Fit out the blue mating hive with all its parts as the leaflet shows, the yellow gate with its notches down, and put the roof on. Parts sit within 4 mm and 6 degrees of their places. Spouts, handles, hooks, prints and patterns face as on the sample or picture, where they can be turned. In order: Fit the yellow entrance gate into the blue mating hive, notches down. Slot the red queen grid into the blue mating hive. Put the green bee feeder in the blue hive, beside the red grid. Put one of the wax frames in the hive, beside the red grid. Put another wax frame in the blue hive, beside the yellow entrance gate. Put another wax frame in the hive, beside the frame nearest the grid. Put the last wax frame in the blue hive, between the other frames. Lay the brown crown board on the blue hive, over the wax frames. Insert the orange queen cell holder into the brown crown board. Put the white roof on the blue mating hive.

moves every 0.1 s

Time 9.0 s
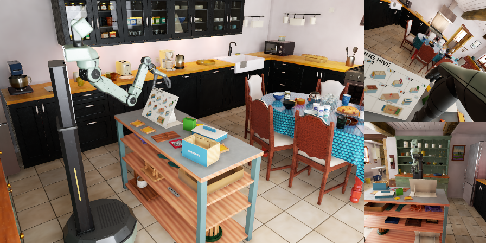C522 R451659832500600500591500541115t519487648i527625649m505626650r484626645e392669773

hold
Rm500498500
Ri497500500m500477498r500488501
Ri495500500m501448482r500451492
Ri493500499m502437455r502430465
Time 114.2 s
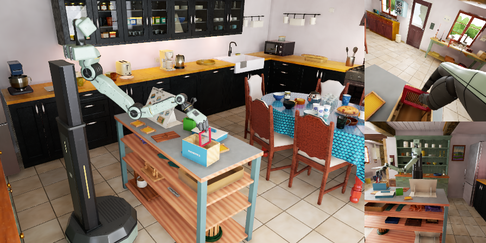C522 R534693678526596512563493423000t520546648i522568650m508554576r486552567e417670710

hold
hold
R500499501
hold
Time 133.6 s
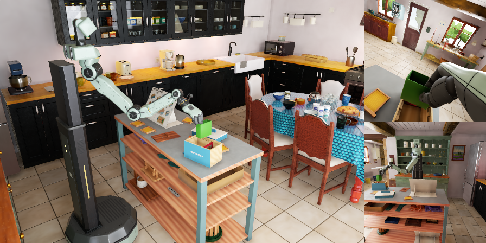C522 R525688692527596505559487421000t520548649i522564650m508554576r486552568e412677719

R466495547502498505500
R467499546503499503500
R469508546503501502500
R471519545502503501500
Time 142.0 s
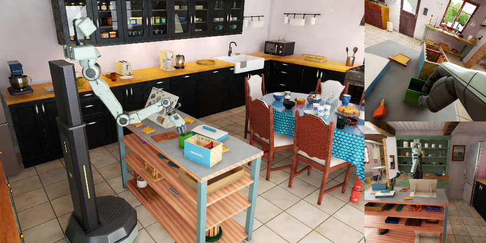C522 R499723732522597514549501413001t520541649i522571650m508552590r486549580e387694735

hold
Rt499504500i500495500
Rt500504500i501495500
Rt500504500i501495500
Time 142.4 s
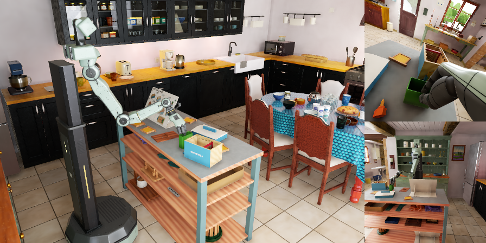C522 R499723732522597514549501413000t520546649i522566651m508552590r486549580e387694735

Rt500501500i500498500
Rt501505498i501494497m500500499r500500499
Rt501510496i502489495m500500496r500500496
Rt501515495i502488495
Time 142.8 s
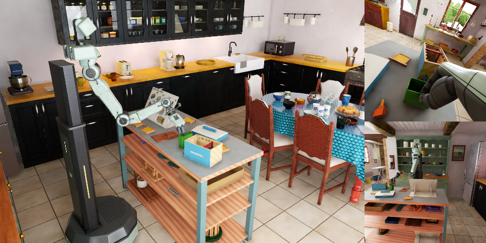C522 R499723732522597514549501413000t520546648i522563650m508552587r486549577e387694735

Rt501515495m500500496r500500496
Rt501515495i502487495m500500496r500500497
Rm500500496r500500497
Rt502514496i502486495m500500496r500501497
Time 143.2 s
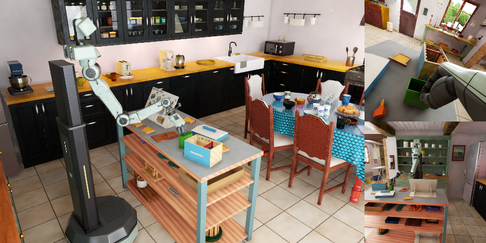C522 R499723732522597514549501413000t519548648i522564650m508552582r486549573e387694735

hold
R500498500m500500496r500501497
R500493500
R501485499t502513495i503485494m500501497r500501497
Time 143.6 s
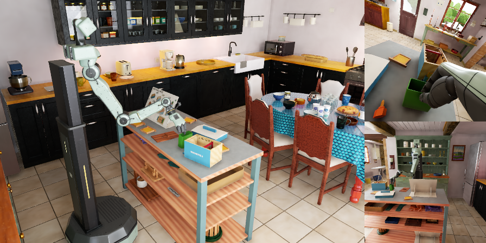C522 R499721732522597514549501413000t519548648i522564651m508552578r486550570e387694735

R503472497500501500500
R506460494501501501500
R510452489m500501499r500501499
R513448484502501502500
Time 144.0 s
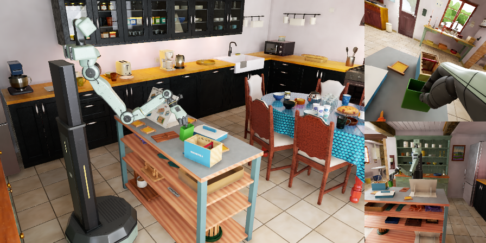C522 R502703729521597515548503412000t520548648i523564650m508554576r486551568e395690735

R516447480502501502500
R519450475502500501500
R522459468502499501500
R525469460501498501500
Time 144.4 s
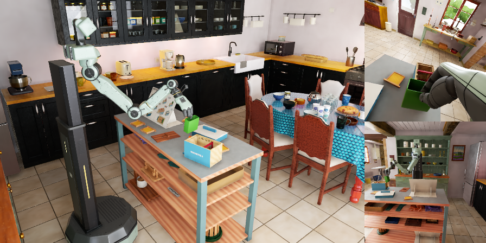C522 R512683716519596518548507413000t520548648i523564650m508554576r486552567e411678730

R530482454503498501500
R533492452504498500500
R534498451505498500500
R535500452505498500500
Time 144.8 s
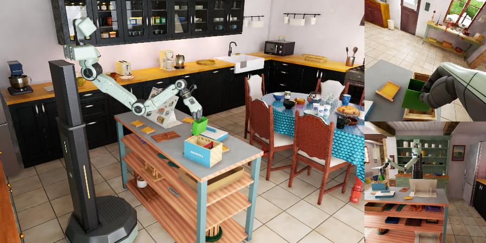C522 R526679695516595525551514415000t520548648i523564650m508554576r486552567e422665717

R533501455502497499500
R530503458499496498500
R526505463496495497500
R522507468494495497500
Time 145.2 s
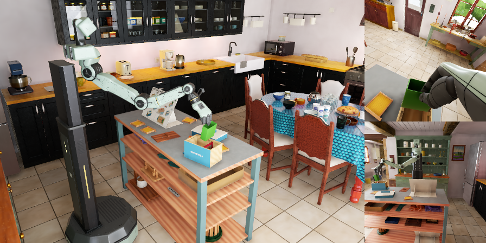C522 R539681677515596525557512419000t520548648i523564650m508554576r486552567e429651706

R516511477494496497500t503512496
R510513486495497498500
R505512493
R502508499
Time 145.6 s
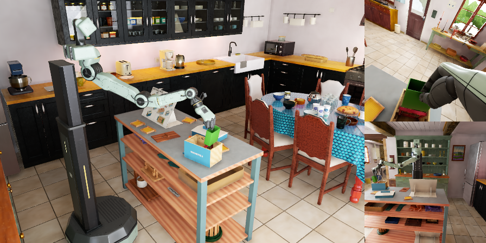C522 R543686671516597520560507421000t520548648i523564650m508554576r486552567e431646703

R500504501
hold
R499500501500500499500
hold
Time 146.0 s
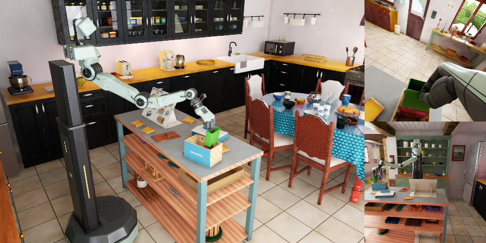C522 R543687672517597520560506421000t520548648i523564650m508554576r486552567e430647703

R500500500
hold
hold
R499500499500501498500
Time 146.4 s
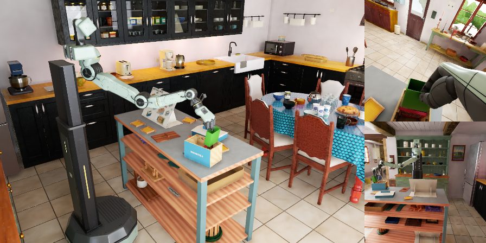C522 R543686671517596520560506420000t520548648i523564650m508554576r486552567e430647703

R498501498500502497500
R498503497501503497500
R498503498501503496500
R499504499
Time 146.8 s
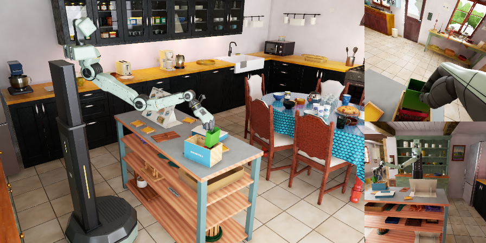C522 R543688670523595520557504418000t520548648i523564650m508554576r486552567e428652704

R500505500
R500505500
R499505500
R499503499
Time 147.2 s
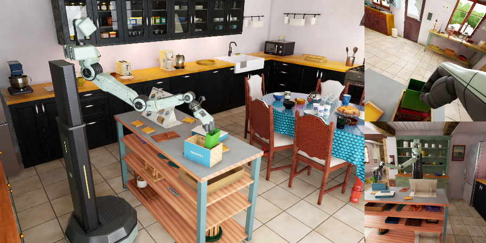C522 R543690670523595520557504418000t520548648i523564650m508554576r486552567e427653704

R499501499
R500501500499500501500
R502501502498500502500
R504500502498500502500
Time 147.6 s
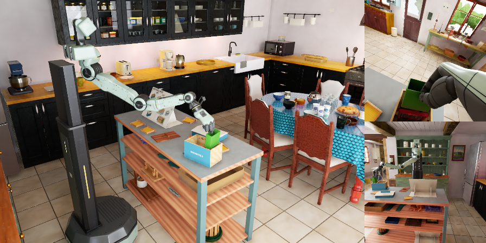C522 R543691670521596519557503418000t520548648i523564650m508554576r486552567e428652704

R504501501498500501500
R501502501497500499500
R498502502497500497500
R495503504496500496500
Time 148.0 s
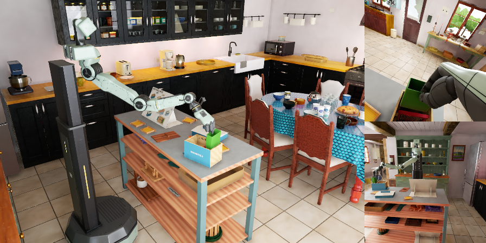C522 R544692671523596515557499418000t520548648i523564650m508554576r486552567e428653705

R494504506495500495500
R493506506495500495500
R494504505496500496500
R496503503498500498500
